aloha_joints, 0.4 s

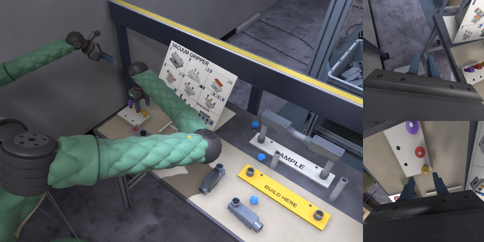R joints 63 35 -78 103 -112 91 -10, 736 -89 92, 0 -1 -100, 97 -25 0, 46. L joints 39 41 -40 99 -123 59 -2, 898 222 157, 55 -45 -70, -62 -78 1, 19. Torso joints 745. Camera -143 -794 1153, 60 34 -72, 49 -87 0
[0.689, 0.719, -0.693, 1.724, -2.142, 1.022, -0.043, 0.18, 1.099, 0.619, -1.356, 1.802, -1.963, 1.593, -0.178, 0.42, 0.745]

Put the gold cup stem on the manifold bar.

[0.688, 0.719, -0.693, 1.725, -2.142, 1.022, -0.042, 0.18, 1.092, 0.606, -1.362, 1.774, -1.976, 1.575, -0.201, 0.42, 0.745]
